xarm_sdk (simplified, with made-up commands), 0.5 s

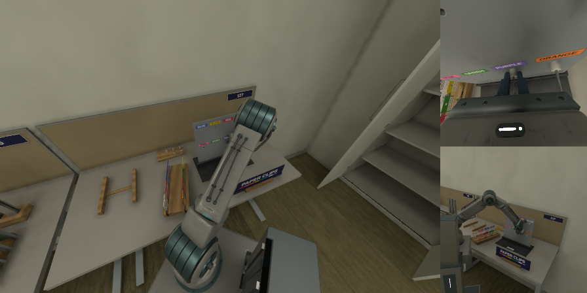R 149 -614 169, 59 -31 -75, -69 -67 -27, 14. Base. Head -69 43. Camera -48 73 787, 26 -69 -68, -94 -35 0
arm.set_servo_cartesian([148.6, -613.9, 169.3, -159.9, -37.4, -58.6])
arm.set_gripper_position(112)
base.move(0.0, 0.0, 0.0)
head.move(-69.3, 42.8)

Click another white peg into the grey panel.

arm.set_servo_cartesian([148.6, -615.0, 168.8, -159.5, -37.8, -58.8])
arm.set_gripper_position(220)
base.move(0.1, 0.0, 0.0)
head.move(-69.2, 42.8)
